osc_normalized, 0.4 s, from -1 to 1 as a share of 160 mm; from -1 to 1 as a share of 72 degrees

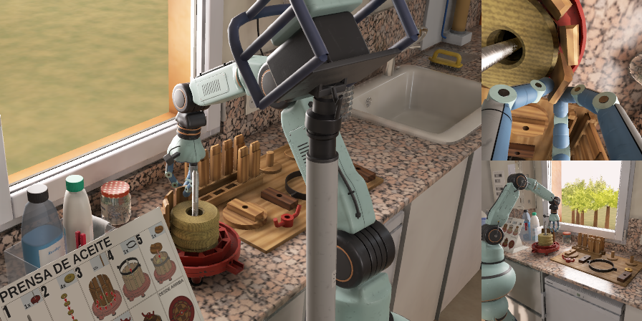R 525 -59 174, 5 8 -100, 96 -29 2, 8, tips 0 -19 146, 1 5 143, -12 5 145. Base. Camera -557 1100 1060, 55 -71 -45, -78 -63 4

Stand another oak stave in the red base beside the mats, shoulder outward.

[0.000, 0.000, 0.000, 0.000, 0.000, 0.000, 0.59, 0.000, -0.020, 0.002, 0.102, 0.032, 0.022, -0.055, 0.035, 0.015, 0.000, 0.000, 0.000]
